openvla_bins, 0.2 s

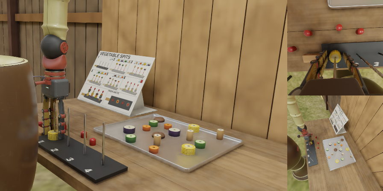R -294 118 953, -5 98 21, 72 18 -67, 60. Base. Camera 372, 5 -98 -21

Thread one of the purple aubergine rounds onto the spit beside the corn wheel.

128 127 128 128 128 128 118 128 128 128
